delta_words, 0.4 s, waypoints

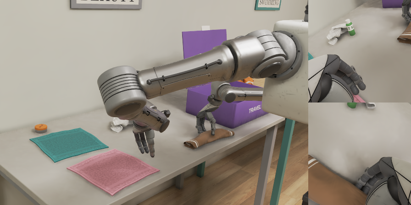R 296 635 1533, 22 92 -31, -65 38 65, 41, tips 14 22 134, 25 80 136, 7 80 135, -11 80 132. L 26 595 1220, 29 96 -2, 28 -10 -95, 32, tips 15 -26 134, 25 -75 135, 7 -75 135, -11 -75 131. Base. Camera 667, 2 31 95, 100 -7 0

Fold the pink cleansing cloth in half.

R left 3 up 1 away 3 tipaway 1 tipleft 1 open 8t500497500i500503500m500503500r500503500 L right 0 open 1t500500500i500501500r500500500 B500500500
